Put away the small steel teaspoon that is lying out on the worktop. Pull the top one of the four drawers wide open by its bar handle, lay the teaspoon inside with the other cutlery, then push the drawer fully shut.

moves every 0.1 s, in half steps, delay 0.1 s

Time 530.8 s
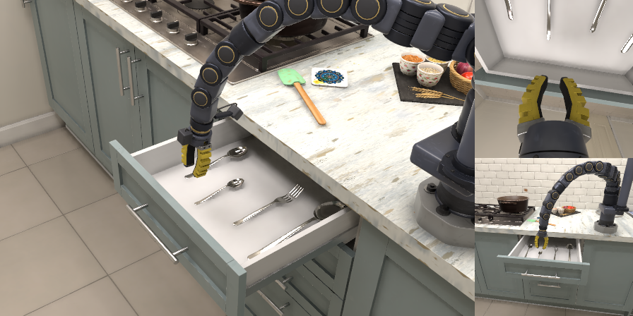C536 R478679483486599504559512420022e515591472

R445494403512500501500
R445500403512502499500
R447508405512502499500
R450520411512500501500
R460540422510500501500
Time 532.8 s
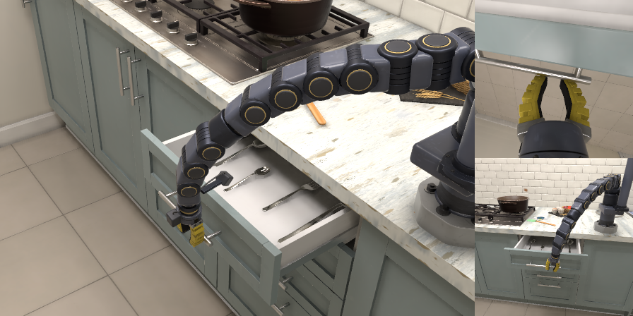C536 R485706470503597524561517423023e510617451

R580498576501502484500
R580498576503502484500
R584500576503502482500
R584498578503502482500
R580498574501502484500
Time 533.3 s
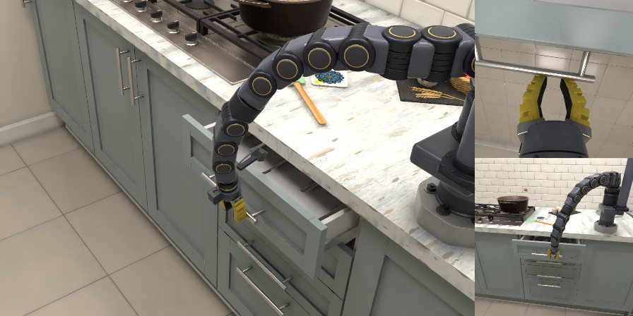C536 R507706488516596525562509422023e515613466

R575498568501500486500
R561498557502500490500
R546498542502500494500
R535498530e514496531
R527500523
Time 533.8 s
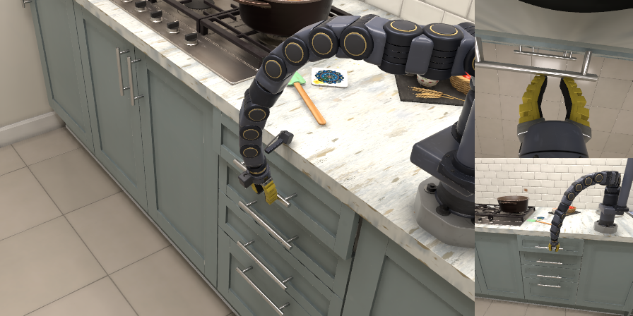C536 R521706500523594525562506422022e521613477

R525500521
R513500513500500498500
hold
hold
R489492489500500498540
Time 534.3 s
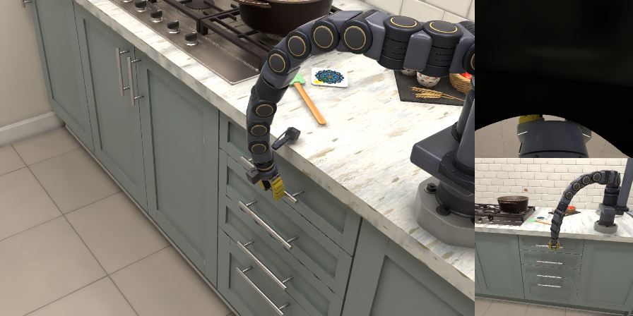C536 R524706502524594525562505421022e523612479

R471482479500500498540
R461468470500500500540
R461456470500500502540
R465446474500500500522
R475442481
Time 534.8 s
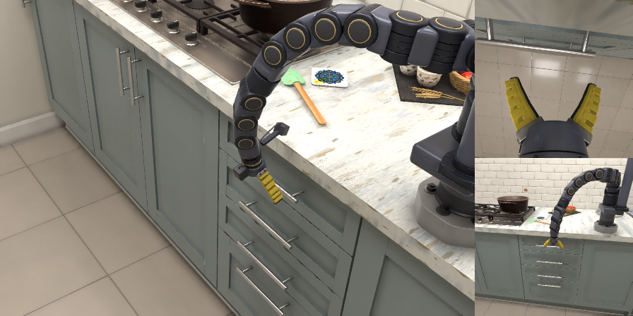C536 R515696496524594525562505421087e520604474

R483450487
R487464489
R494482496
hold
hold
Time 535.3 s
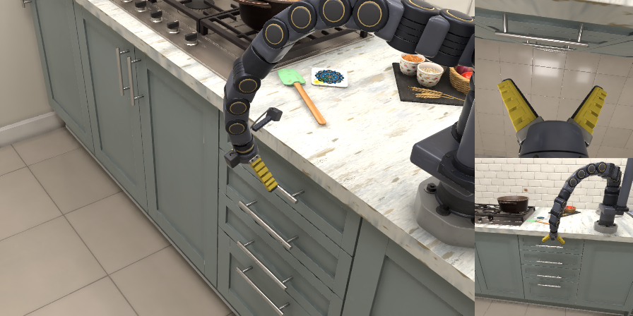C536 R513688494524594525562505422088e520597473

hold
hold
hold
hold
hold
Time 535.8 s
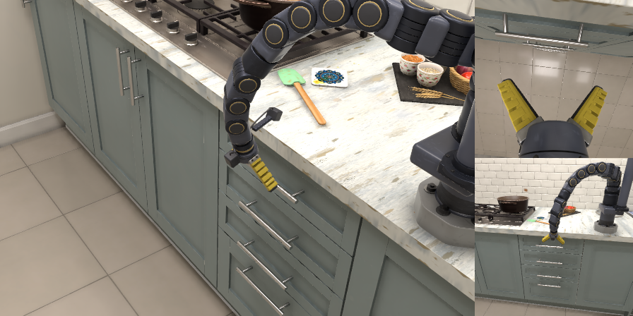C536 R512688494524594525562505422088e520597473

hold
hold
hold
hold
hold
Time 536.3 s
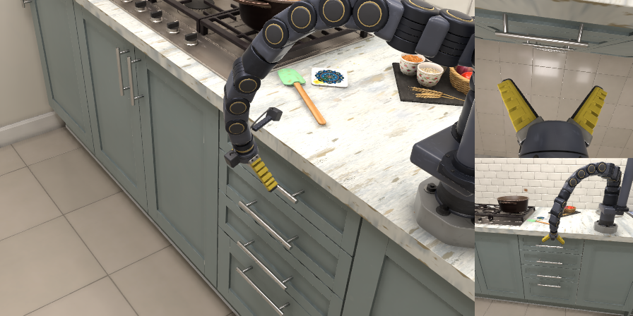C536 R512688494524594525562505422088e520597473

done
